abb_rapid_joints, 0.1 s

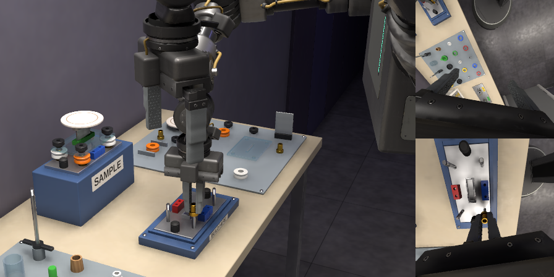R joints 84 1 -111 92 -69 -7 96, 458 -20 74, 0 0 -100, -100 10 0, 13. L joints 147 47 -133 123 -74 32 -166, 420 360 399, 0 0 -100, -61 79 0, 110. Torso joints 896. Camera 267 1093 728, 13 -90 -41, -99 -15 1
T_ROB_R: MoveAbsJ [84.1,1.0,-111.0,91.6,-68.9,-6.6,96.2], vmax, fine, tool0;
T_ROB_R: g_MoveTo 12.7;
T_ROB_L: MoveAbsJ [147.0,47.4,-132.6,122.9,-73.6,31.6,-166.2], vmax, fine, tool0;
T_ROB_L: g_MoveTo 110.0;
Set_torso [896.2];

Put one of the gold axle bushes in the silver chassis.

T_ROB_R: MoveAbsJ [84.0,0.8,-111.0,91.3,-68.9,-6.5,96.0], vmax, fine, tool0;
T_ROB_R: g_MoveTo 6.3;
T_ROB_L: MoveAbsJ [147.0,47.4,-132.7,122.8,-73.6,31.6,-166.3], vmax, fine, tool0;
